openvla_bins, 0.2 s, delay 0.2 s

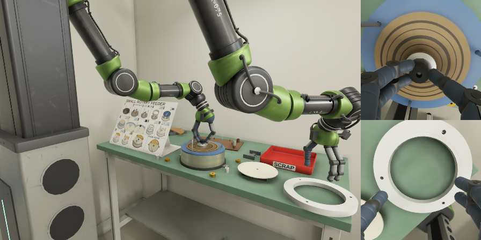R 461 161 712, 1 98 20, 16 20 -97, 93, tips 0 -56 145, 12 54 147, -12 55 146. L 108 91 1025, -5 97 22, 89 14 -42, 18, tips 0 18 145, 12 -17 146, -12 -19 147. Base. Camera 409, -1 -98 -20

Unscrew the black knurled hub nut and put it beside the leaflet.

128 128 128 128 128 128 189 128 128 128 128 128 128 128 128 128 128 128 128 127 118 126 7 128 128 128 128 128 128 128 129 127 128 128 128
